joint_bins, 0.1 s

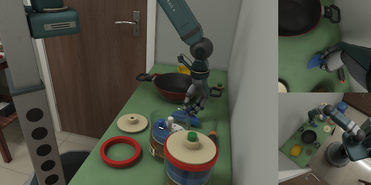R joints 52 73 69 34 -40, 400 -451 65, -55 8 -83, 81 -20 -56, 15, tips 15 34 123, 24 64 125, 6 63 124. Torso joints 783. Base. Camera -137 -974 531, 46 75 -48, 85 -52 0

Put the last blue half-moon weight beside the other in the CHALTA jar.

130 126 133 122 148 0 128 128 128 128 128 128 128 128 128 128 128 128 128
